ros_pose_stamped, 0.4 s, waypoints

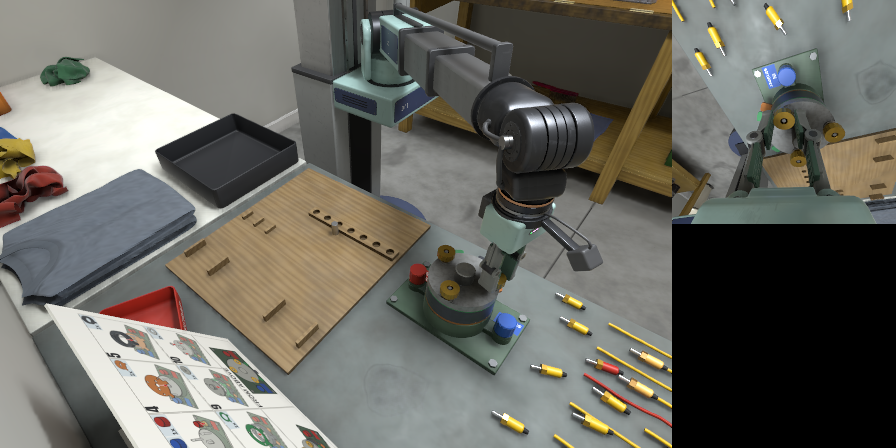R 662 -560 121, 0 0 -100, -25 -97 0, 27. Camera 762 -977 581, -53 51 -68, 73 68 -6
pose: {position: {x: 0.6622, y: -0.5596, z: 0.1210}, orientation: {x: -0.992, y: 0.124, z: 0.000, w: 0.001}}
gripper: {position: 0.0269}

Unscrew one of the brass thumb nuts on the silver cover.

pose: {position: {x: 0.6620, y: -0.5599, z: 0.1210}, orientation: {x: -0.927, y: -0.374, z: 0.001, w: 0.001}}
gripper: {position: 0.0177}
